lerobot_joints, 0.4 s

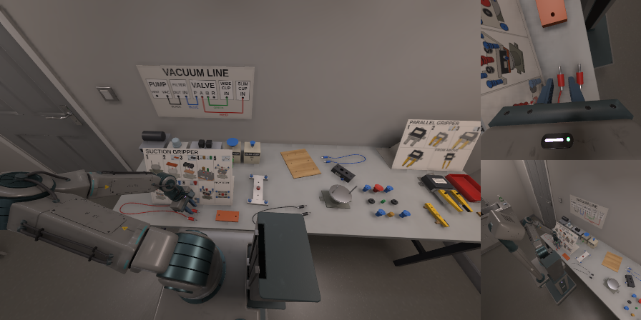R joints 6 63 -56 136 70 39 73, 183 -263 32, -30 5 -95, 17 99 0, 30. Torso joints 598. Base. Head -87 48. Camera -73 72 788, 3 -66 -75, -100 -5 0
{"j1.pos": 5.7, "j2.pos": 62.9, "j3.pos": -55.6, "j4.pos": 135.8, "j5.pos": 69.7, "j6.pos": 39.5, "j7.pos": 72.5, "grip.pos": 27, "t1.pos": 598.3, "forward.pos": 0.0, "left.pos": 0.0, "turn_left.pos": 0.0, "pan.pos": -87.0, "tilt.pos": 48.4}

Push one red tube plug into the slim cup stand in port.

{"j1.pos": 6.6, "j2.pos": 63.7, "j3.pos": -54.2, "j4.pos": 135.4, "j5.pos": 71.1, "j6.pos": 38.8, "j7.pos": 71.7, "grip.pos": 27, "t1.pos": 598.3, "forward.pos": 0.2, "left.pos": 0.0, "turn_left.pos": 0.0, "pan.pos": -87.0, "tilt.pos": 48.4}
